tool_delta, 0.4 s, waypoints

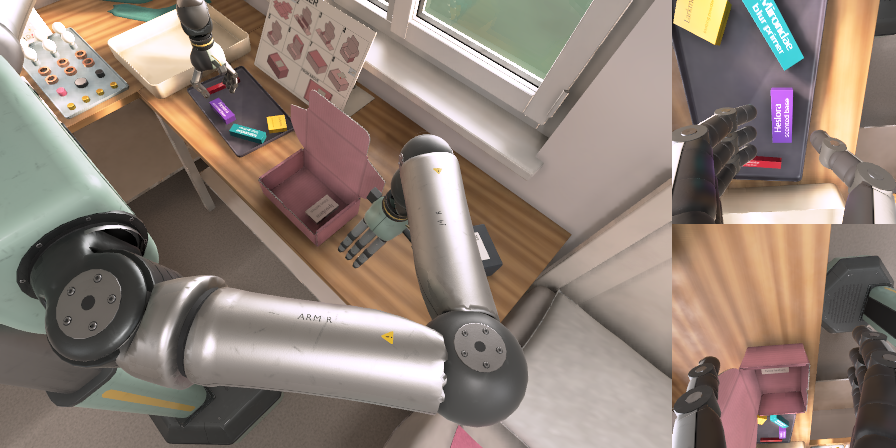R 104 716 375, -16 98 14, -72 -2 -69, 126, tips 0 -76 145, 23 74 147, 0 74 147, -23 74 147. L -335 790 902, 0 100 -1, -82 0 -57, 54, tips 0 36 145, 23 -35 147, 0 -35 147, -23 -35 147. Base. Camera 1696, 3 87 49, 100 -3 0

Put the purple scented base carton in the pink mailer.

R500500500t500500500i500500500m500500500r500499500 L474497502501499491499t500499500i500500500m500500500r500500500 B500500500
